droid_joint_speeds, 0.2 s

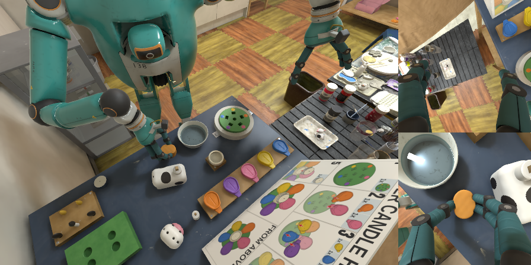R joints 49 32 -42 116 50 -88 83, 412 -13 26, 18 38 -91, 96 -26 8, 32, tips 0 -25 146, 12 23 147, -12 24 147. L joints -2 83 33 125 73 -98 110, 367 494 206, 32 23 -92, -8 -96 -27, 126, tips 0 75 145, 12 -74 147, -12 -74 147. Torso joints 462. Base. Camera 732 45 568, -55 10 -83, 23 97 -4

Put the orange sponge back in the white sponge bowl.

[0.00, 0.00, -0.01, -0.02, -0.01, 0.01, -0.01, 0.87, 0.000, 0.000, 0.000, 0.000, 0.000, 0.000, 0.000, 0.000, 0.000, 0.00, 0.00, 0.00, 0.00, 0.00, 0.00, 0.00, 0.00, 0.000, 0.000, 0.000, 0.000, 0.000, 0.000, 0.000, 0.000, 0.000, 0.000, 0.000, 0.000, 0.00]
